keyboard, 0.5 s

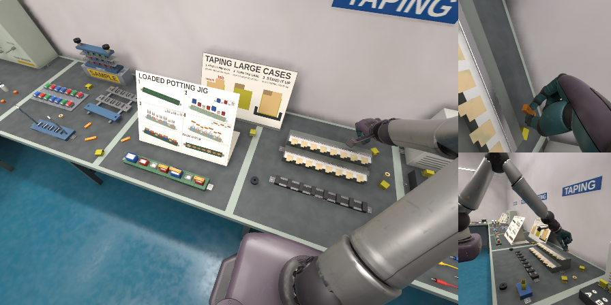R 526 640 478, 41 91 4, -11 1 99, 0, tips 15 37 125, 16 61 126, 7 44 71, -10 41 63, -22 39 57. Base. Head 20 57. Camera 742, 0 84 55, 100 0 0

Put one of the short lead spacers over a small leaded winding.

> a137 s25 e5 x1
